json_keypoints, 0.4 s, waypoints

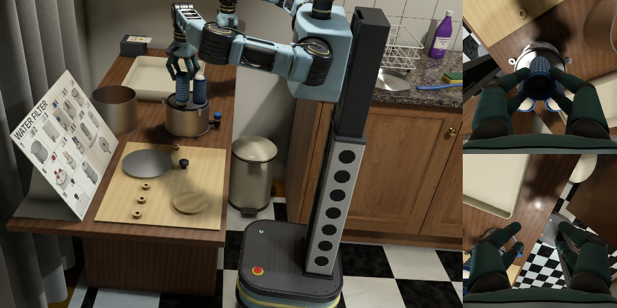R 379 -297 1041, 1 0 -100, -87 -49 -1, 55, tips 18 -36 131, 19 36 131, -19 36 131, -19 -36 131. L 488 6 1022, -1 0 -100, 93 -38 -1, 26, tips 19 21 131, 19 -22 131, -19 -23 131, -19 21 131. Base. Camera 193 1479 1681, 6 -84 -54, -99 -12 7
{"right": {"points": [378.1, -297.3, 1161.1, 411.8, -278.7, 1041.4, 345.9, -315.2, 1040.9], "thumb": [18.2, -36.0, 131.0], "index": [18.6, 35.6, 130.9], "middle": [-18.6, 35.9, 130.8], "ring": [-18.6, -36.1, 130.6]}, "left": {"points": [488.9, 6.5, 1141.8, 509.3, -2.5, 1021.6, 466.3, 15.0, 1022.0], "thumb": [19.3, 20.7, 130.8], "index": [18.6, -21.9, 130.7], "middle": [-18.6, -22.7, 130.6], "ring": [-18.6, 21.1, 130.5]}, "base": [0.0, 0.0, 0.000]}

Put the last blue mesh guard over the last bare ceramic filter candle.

{"right": {"points": [378.0, -297.3, 1161.1, 411.8, -278.6, 1041.4, 345.7, -315.3, 1040.8], "thumb": [18.5, -35.3, 130.8], "middle": [-18.6, 35.5, 130.9], "ring": [-18.6, -36.4, 130.6]}, "left": {"points": [488.1, 6.2, 1115.5, 501.4, 0.3, 995.3, 472.6, 12.0, 995.6], "thumb": [18.6, 14.3, 128.7], "index": [19.6, -10.6, 126.9], "middle": [-17.6, -12.3, 127.6], "ring": [-17.6, 10.9, 127.5]}, "base": [-0.1, 0.2, 0.000]}
